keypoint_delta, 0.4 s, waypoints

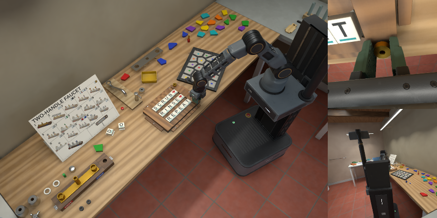R 187 1377 1036, -1 100 0, 66 1 75, 24. Base. Camera 1419, -1 82 57, 100 1 0

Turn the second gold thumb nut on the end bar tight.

R500499499497500539503500464 B500500500
